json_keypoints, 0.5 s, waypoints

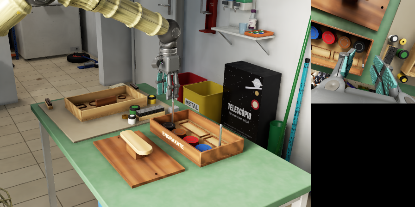R 864 -372 161, -1 -1 -100, -14 99 -1, 52. Camera 291 -1533 633, 38 85 -37, 91 -41 0
{"arm": {"points": [864.5, -371.0, 281.1, 868.7, -408.0, 161.5, 858.5, -336.5, 160.8]}}

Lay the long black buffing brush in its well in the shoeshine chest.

{"arm": {"points": [856.4, -260.6, 254.7, 860.4, -297.0, 134.9, 850.2, -225.6, 134.6]}}
